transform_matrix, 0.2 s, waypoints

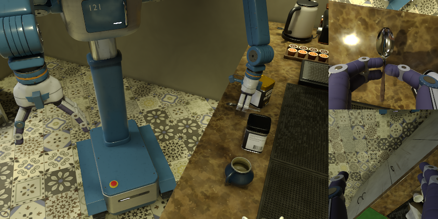R 660 -225 1104, 0 0 -100, 0 100 0, 126, tips 0 -75 146, 12 74 147, -12 74 147. L 472 451 844, 1 -14 -99, -77 63 -9, 2, tips 0 11 129, 12 -8 131, -12 -8 131. Camera 1187 -137 1547, -73 26 -63, 34 94 0
right matrix: -1.000 0.001 0.000 0.660 0.001 1.000 0.000 -0.225 0.000 0.000 -1.000 1.104; gripper: 0.126; thumb: 0.000 -0.075 0.146; index: 0.012 0.074 0.147; middle: -0.012 0.074 0.147
left matrix: -0.635 -0.773 0.006 0.472 -0.766 0.628 -0.137 0.451 0.103 -0.092 -0.990 0.844; gripper: 0.002; thumb: 0.000 0.011 0.129; index: 0.012 -0.008 0.131; middle: -0.012 -0.008 0.131

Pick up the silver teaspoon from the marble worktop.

right matrix: -1.000 0.001 0.000 0.659 0.001 1.000 -0.001 -0.225 0.000 -0.001 -1.000 1.104
left matrix: -0.827 -0.560 -0.060 0.472 -0.553 0.827 -0.101 0.450 0.106 -0.050 -0.993 0.848; gripper: 0.000; thumb: 0.000 0.007 0.127; index: 0.012 -0.005 0.129; middle: -0.012 -0.005 0.129
